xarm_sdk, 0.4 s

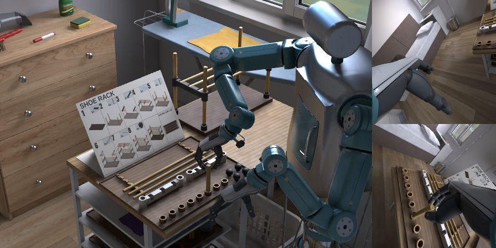R 428 -86 134, 0 0 -100, 96 -28 0, 24, tips 15 27 124, 24 66 125, 7 66 126. L 444 311 234, 0 0 -100, -100 0 0, 96, tips 15 12 123, 21 -106 124, 4 -106 125. Base. Camera 811 1601 1362, -15 -84 -52, -98 17 0
right.set_servo_cartesian([427.5, -86.2, 134.1, 179.8, 0.0, 74.0])
right.set_gripper_position(210)
right.move_thumb(15.3, 27.2, 124.4)
right.move_index(23.7, 66.1, 125.5)
right.move_middle(6.6, 65.7, 125.6)
left.set_servo_cartesian([443.5, 310.5, 233.8, 180.0, 0.0, -90.0])
left.set_gripper_position(850)
left.move_thumb(15.2, 12.0, 123.1)
left.move_index(21.2, -105.7, 124.2)
left.move_middle(4.1, -106.2, 125.3)
base.move(0.0, 0.0, 0.0)

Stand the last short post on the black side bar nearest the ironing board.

right.set_servo_cartesian([427.4, -86.2, 126.3, 179.8, 0.0, 74.0])
right.set_gripper_position(83)
right.move_thumb(15.4, 33.9, 124.4)
right.move_index(23.7, 57.8, 125.5)
right.move_middle(6.6, 56.5, 125.7)
left.set_servo_cartesian([443.4, 310.6, 233.6, 180.0, 0.0, -90.0])
base.move(0.1, 0.1, 0.0)
